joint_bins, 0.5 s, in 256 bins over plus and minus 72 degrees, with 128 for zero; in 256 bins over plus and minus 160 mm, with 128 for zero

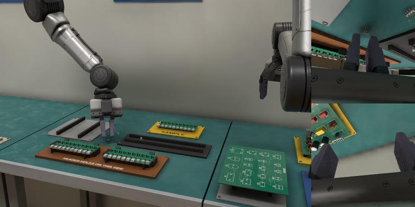R joints -31 4 -3 138 -1 -99 20, 215 -239 953, 13 -4 -99, 26 97 0, 94. L joints 41 54 -126 116 42 -39 -69, 70 250 829, -37 -21 -90, 50 -87 0, 14. Torso joints 541. Base. Camera -724 -172 1186, 91 31 -28, 32 -95 0

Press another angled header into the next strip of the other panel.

128 128 128 128 128 128 128 255 127 126 128 125 129 129 128 37 128 128 128 128
